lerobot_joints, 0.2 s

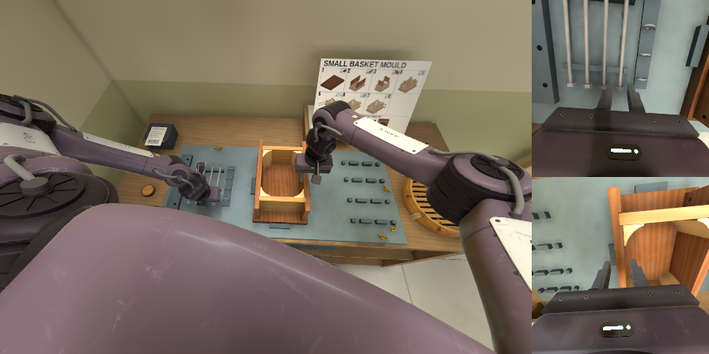R joints 76 -1 -100 60 -74 -8 128, 500 39 188, 0 0 -100, -38 93 0, 35. L joints 60 75 -118 109 -24 -33 -49, 314 361 81, 21 8 -98, 37 -93 0, 25. Torso joints 930. Base. Head 25 60. Camera 116 31 823, 44 20 -87, 42 -91 0
{"right_j1.pos": 75.6, "right_j2.pos": -0.6, "right_j3.pos": -100.0, "right_j4.pos": 59.6, "right_j5.pos": -74.0, "right_j6.pos": -7.6, "right_j7.pos": 128.2, "right_grip.pos": 32, "left_j1.pos": 59.6, "left_j2.pos": 75.2, "left_j3.pos": -118.2, "left_j4.pos": 109.5, "left_j5.pos": -24.5, "left_j6.pos": -32.6, "left_j7.pos": -49.3, "left_grip.pos": 23, "t1.pos": 929.6, "forward.pos": 0.0, "left.pos": 0.0, "turn_left.pos": 0.0, "pan.pos": 24.6, "tilt.pos": 60.5}

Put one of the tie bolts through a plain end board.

{"right_j1.pos": 74.3, "right_j2.pos": -1.3, "right_j3.pos": -100.8, "right_j4.pos": 57.4, "right_j5.pos": -72.6, "right_j6.pos": -7.8, "right_j7.pos": 126.8, "right_grip.pos": 32, "left_j1.pos": 57.4, "left_j2.pos": 71.6, "left_j3.pos": -118.4, "left_j4.pos": 105.0, "left_j5.pos": -21.6, "left_j6.pos": -31.8, "left_j7.pos": -49.0, "left_grip.pos": 23, "t1.pos": 929.5, "forward.pos": 0.0, "left.pos": 0.1, "turn_left.pos": 0.0, "pan.pos": 24.4, "tilt.pos": 60.5}
